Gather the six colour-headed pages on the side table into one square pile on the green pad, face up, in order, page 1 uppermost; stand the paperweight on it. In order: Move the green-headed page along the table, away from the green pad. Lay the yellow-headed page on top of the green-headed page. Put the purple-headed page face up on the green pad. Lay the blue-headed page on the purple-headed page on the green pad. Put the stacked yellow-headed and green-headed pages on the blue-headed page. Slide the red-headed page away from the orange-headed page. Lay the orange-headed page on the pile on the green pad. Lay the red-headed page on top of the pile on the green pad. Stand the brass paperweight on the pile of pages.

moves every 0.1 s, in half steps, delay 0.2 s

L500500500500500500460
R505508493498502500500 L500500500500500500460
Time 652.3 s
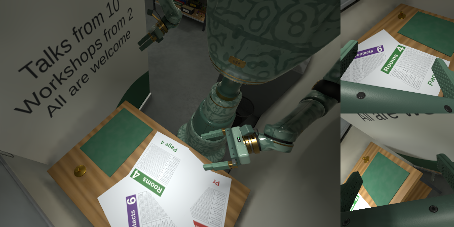C559 R457630427421546458477541588110e469543472 L524625290410543495510531595110e633601335

R516524482494504499500 L500500500500500500460
R529548464489508495500
R545570445485512492500
R545570443485512492500 L502498500500500500460
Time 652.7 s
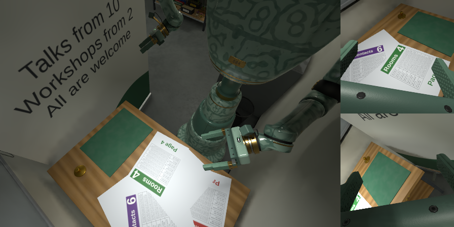C559 R458633425421545458479544587110e472546473 L524625290410543495510531595102e633601335

R536554457487508494500 L502498500500500500460
R521532475494504497500 L500500500500500500460
R509514491498502498500 L498500500500500500470
R502502498
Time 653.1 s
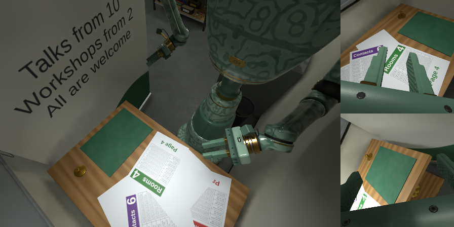C559 R467647414420544460488553584110e486566474 L525625290410543495510531595013e633601335

hold
L502500500
hold
hold
hold
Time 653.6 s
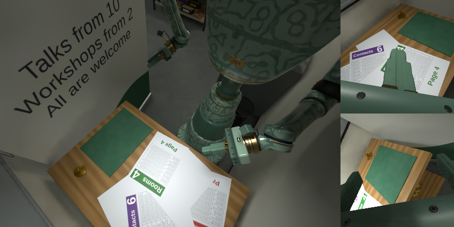C559 R467647414420544460488553584110e486566474 L524625290410543495510531595000e633601335

hold
B500497495
B499491487
B497485479
B496479471
B495474463
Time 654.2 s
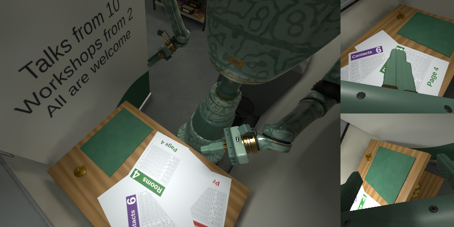C559 R466647418419544462490553584110e487566479 L521625292410543497512531594000e629601336

B495469456
B494466450
B493462445
B492460442
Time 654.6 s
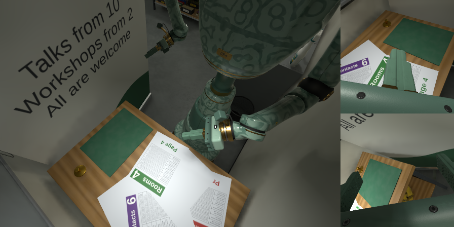C559 R463647435416544470498553585110e489566492 L506625305410543506521531593000e618601338

B491458439
B491457438
B491457438
B492458439
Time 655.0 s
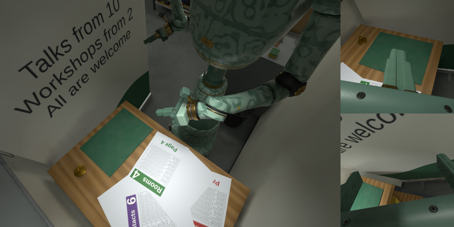C559 R461647466412544484512553584110e496566518 L482625331412543520536531588000e599601344

B492459441
B493462445
B493466451
B494470456
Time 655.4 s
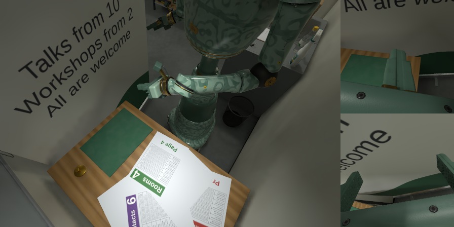C559 R466647503410544502528553580110e512566549 L460625366418543537552531579000e575601357

B495474463
B497479470
B498485479
B499491487
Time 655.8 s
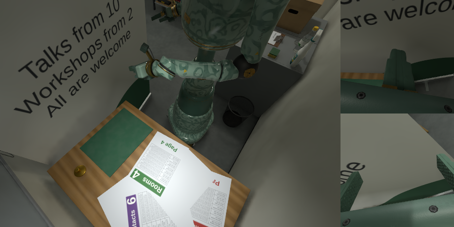C559 R473647524411544513537553576110e523566563 L450625389423543547562531572000e564601366

hold
hold
hold
hold
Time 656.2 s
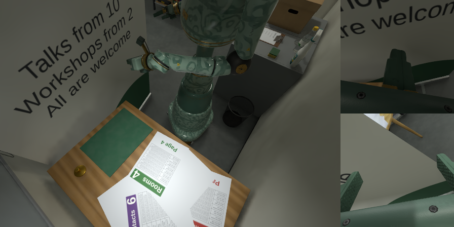C559 R475647530412544516540553575110e526566566 L448625396425543549564531570000e562601368

hold
hold
hold
hold
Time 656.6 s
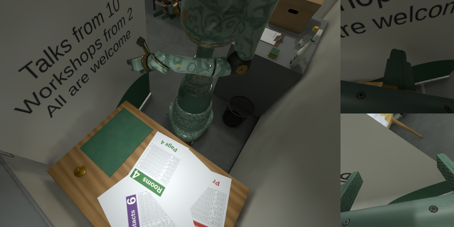C559 R475647530412544516540553575110e526566566 L448625396425543549564531570000e562601368

R500500500
R500506500e502506500 L500506500e499506494
R500516500e506516499 L500516500e500514488
R500526500e506528499 L500528500e500526486
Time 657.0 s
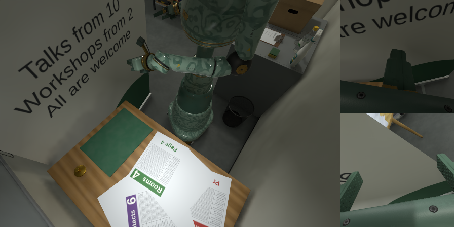C559 R475647530412544516540553575110e526566566 L448625395425543549564531570000e562602367

R502536500e506536499 L500536500e500534488
R502546500e508544497 L500544500e500540488
R500552500e507550495 L500552500e498540488
R500550500e505548495 L500552500e499540490
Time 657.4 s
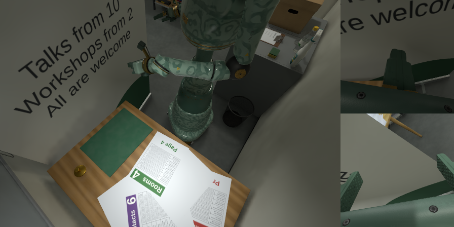C559 R475652530412544516540553575110e527571566 L448630395425543549564531570000e562606365

R500544500e504544497 L500546500e499540494
R500542500e504542499 L500540500e499540494
R500540500e502540500 L502538500e501542494
R500540500e500542500 L502540500e501542494
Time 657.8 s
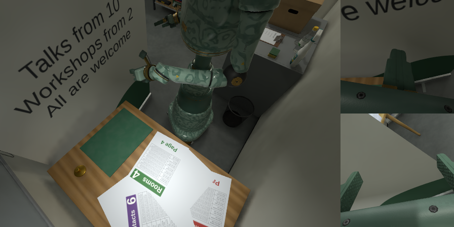C559 R475664530412544516540553575110e528583565 L448642395425543549564531571000e561617363

R500542500e502542500 L500544500e499542494
R502542500e502542500 L500544498e499542494
R502544500e502542500 L500544498e499542494
R500544500e500542498 L500544500e499542496
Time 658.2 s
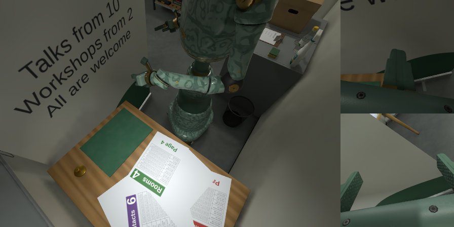C559 R475673530412544516540553575110e529592565 L448651395425543549564531570000e561625362

R500542500e500540500 L500542502e499542496
R500542500e500540500 L500542500e499542496
R500540500e500540500 L500540500e499542494
R500540500e500540500 L500540500e499542494
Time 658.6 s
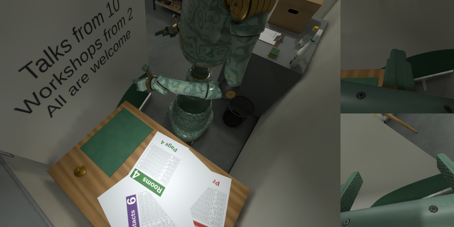C559 R475681530412544516540553575110e529599565 L448659395425543549564531571000e561632361

R500542500e500542498 L500542500e499542494
R500542500e500540498 L500542500e499542496
R500540500e500540498 L500540500e499542496
R502542500e502540498 L500542500e499542494
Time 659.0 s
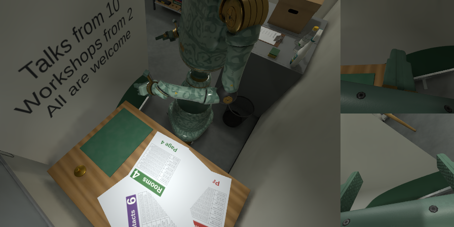C559 R475691530412544516540553575110e529610564 L448669395425543549564531570000e561643360

R502542500e502542498 L500542500e499542494
R500540500e500540498 L500540500e499542494
R500534500e498536500 L500532500e499542494
R500526498e498528502 L500524500e499538494
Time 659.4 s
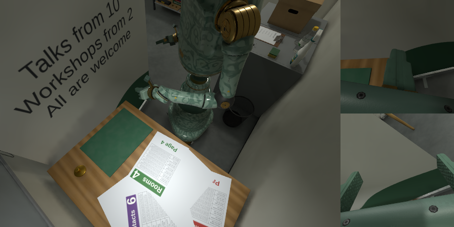C559 R475699530412544516540553575110e529618564 L448678395425543549564531571000e561652359

R500514498e500518502 L500514498e499522494
Re502506500 Le499506496
L502500500
hold
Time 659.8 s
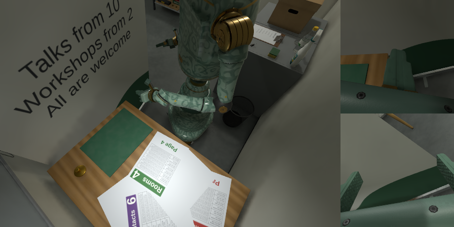C559 R475704529412544516540553575110e529622564 L447682395425543549564531570000e561657358

hold
hold
L505500491489512508500
L511498480472526518500
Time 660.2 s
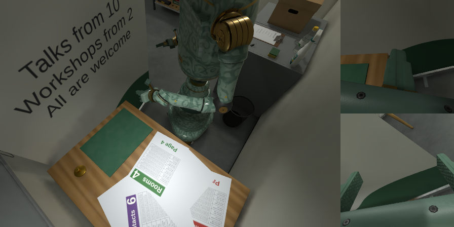C559 R475704529412544516540553575110e529622564 L448682395425543549564531570000e561656358

R500500500 L521498465452544531500
L530498453437558541500
L535498445430564546500e497444408
L534498443428566546500e500450427
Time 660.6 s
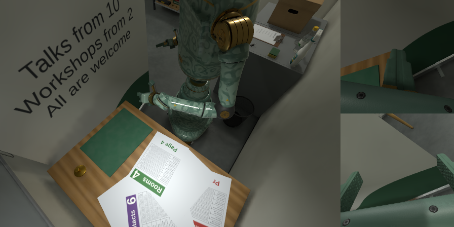C559 R475704530412544516540553575110e529622564 L452682389431545556570562536000e560649342

L533498447429564544500
L531500447431560542500
L531502445429560540500
L532502441427560540500
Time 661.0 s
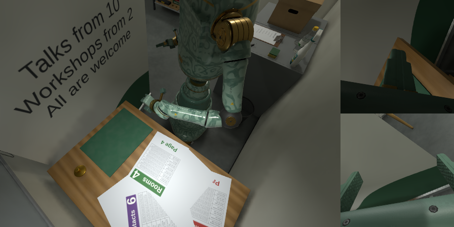C559 R475704530412544516540553575110e529622564 L459682378441554559547583471000e561639329

L532502441429562538500
L532504439428560534500
L532502437428558532500
L532502437429558528500
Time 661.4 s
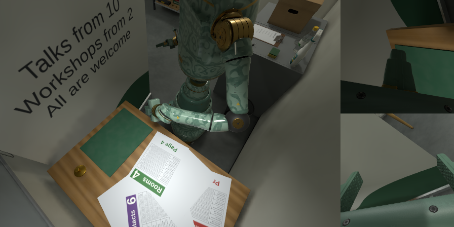C559 R475704530412544516540553575110e529622564 L465682365448568551501561420000e563630321

L532502437431556524500
L529502435432556522500e518462481
L531502435434554517500
L529502435433552513500
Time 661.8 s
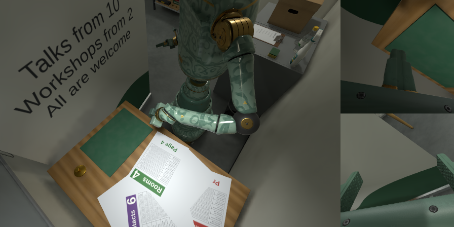C559 R475704530412544516540553575110e529622564 L472683352451581534458512410000e567621315

L530504437437548509500
L528502440442546506500
L530502439444544502500
L530500437443544500500
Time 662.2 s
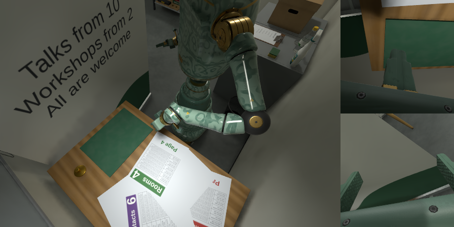C559 R475704530412544516540553575110e529622564 L477683340453587515432475431000e569615313

L531502435445542496500
L531502435446542491500
L532502437450540489500
L532502437454538486500
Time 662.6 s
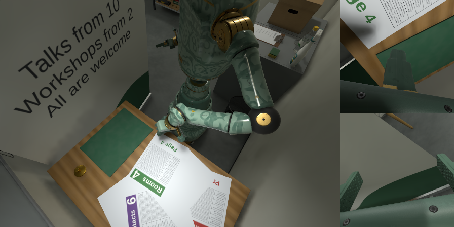C559 R475704530412544516540553575110e529622564 L484684325456589491414455475000e571605309

L532502437455536484500
L532502439459536481500
L532502441465534481500
L530502441469534480500
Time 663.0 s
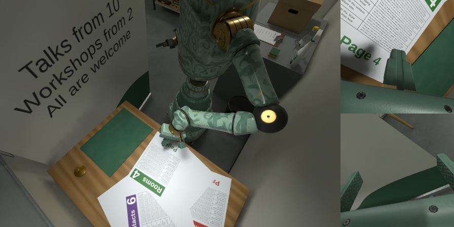C559 R475704530412544516540553575110e529622564 L491684313461588474408463514000e572599308

L530504443473534478500
L532504443475534477500
L532504441479534477500
L532504443483534476500
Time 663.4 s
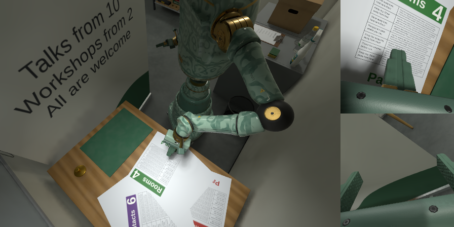C559 R475704530412544516540553575110e529622564 L496685302466588466410480539000e572595307

L524502456487528482500
L516502471492520487500
L508500487497512492500
hold
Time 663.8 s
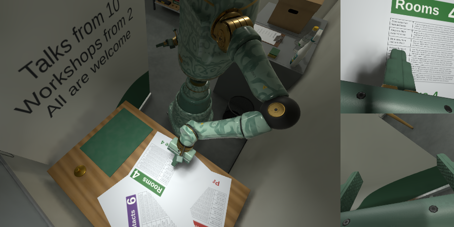C559 R475704530412544516540553575110e529622564 L502686291470588463420498559000e572589306

hold
L500500500
L500504500
L500522500
L500542500
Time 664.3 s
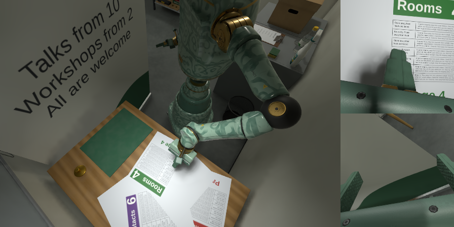C559 R475704530412544516540553575110e529622564 L503686290471588463422500562000e572589306

L500562502500498502500
L500572500
L500566502
L498550502
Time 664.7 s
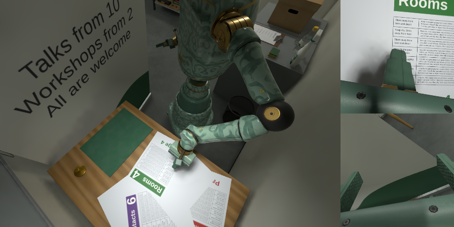C559 R475704530412544516540553575110e529622564 L503696290471588463421500562000e572601308

L500526502
hold
L502500500
hold
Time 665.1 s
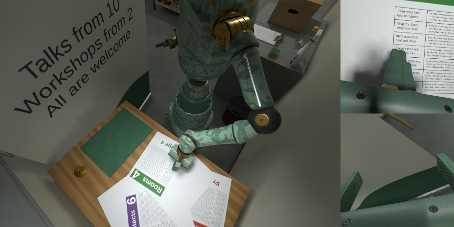C559 R475704530412544516540553575110e529622564 L502704290471588463421499562000e572607310

L500500500
L500502500
L500506500
L500508500
L500510500
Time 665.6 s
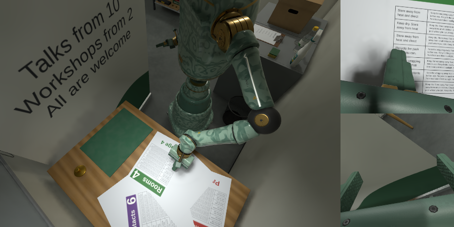C559 R475704530412544516540553575110e529622564 L502705290471588463421499562000e572608310

L500510500
L500508500
L500508500
L500508500
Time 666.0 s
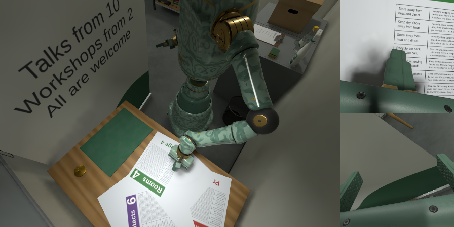C559 R475704530412544516540553575110e529622564 L502707290471588463421499562000e572609311

L500508500
L500508500
L500508500
L500508500
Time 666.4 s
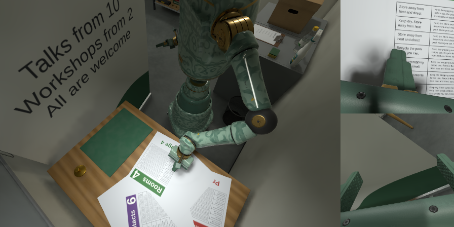C559 R475704530412544516540553575110e529622564 L502709290471588463421500562000e572611312

L500508500
L500508500
L500500500
hold
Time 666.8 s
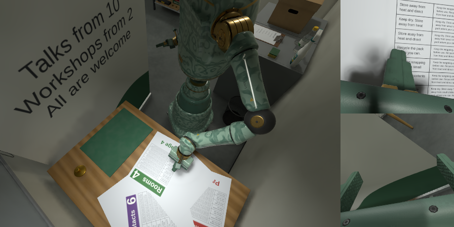C559 R475704530412544516540553575110e529622564 L502710290470588463421499562000e572612312

hold
hold
hold
hold
L506504511500500498500
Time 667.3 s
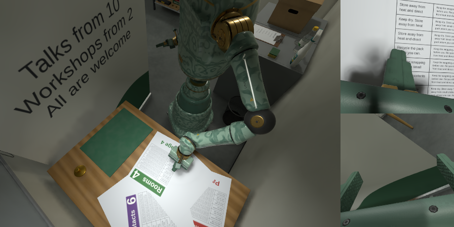C559 R475704530412544516540553575110e529622564 L502710290471588463421499562000e572612312

L510506527
L520506556
L527506577
L529506581
L526502569500502500500
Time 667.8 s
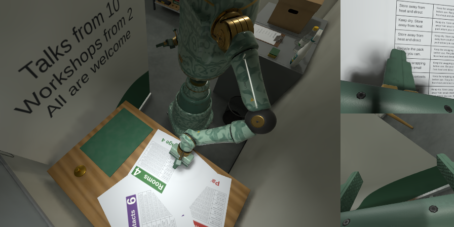C559 R475704530412544516540553575110e529622564 L505710298471588463421500562000e574612313

L517482548495504497500
L509460533489510491500
L503464536475524483500
L503484552462536475500
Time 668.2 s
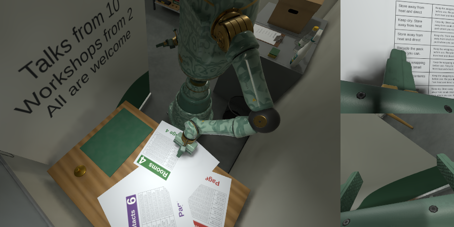C559 R475704529412544516540553575110e529622564 L509708310472588461423503563000e576611313

L503498562453540470500
L503500564451542470500
L501500564451542470500
L501500563451542470500
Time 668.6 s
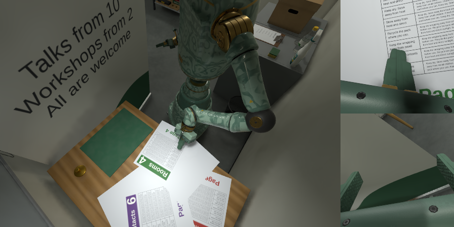C559 R475704530412544516540553575110e529622564 L510705319475581447440530574000e576620317

L501500564451542470500
L499500565453542470500
L499500565453542470500
L499500567452542472500
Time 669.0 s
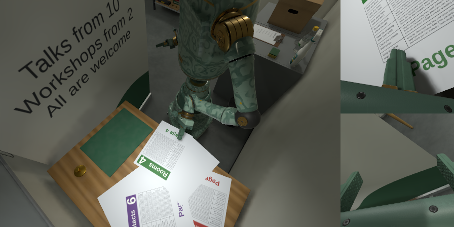C559 R475704530412544516540553575110e529622564 L510705334470563428478569569000e574638331

L502508570450540475500
L506518570449534479540
L510528559456522492540
L514534544466510505540
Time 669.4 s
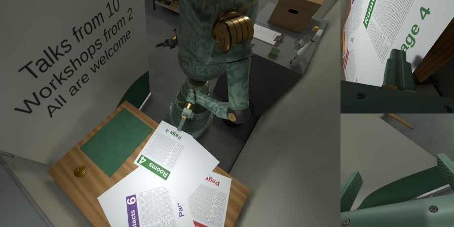C559 R475704530412544516540553575110e529622564 L510706348458543420511590542000e571648344

L512524525483504506517
hold
hold
hold
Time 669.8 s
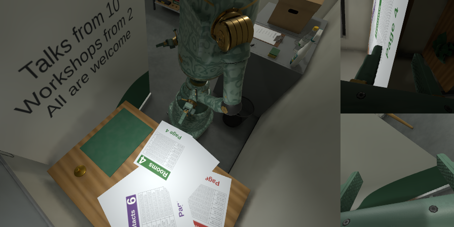C559 R475704530412544516540553575110e529622564 L512711356452525416512597522044e570653354

L500500498500500500500
hold
L500500500
hold
hold
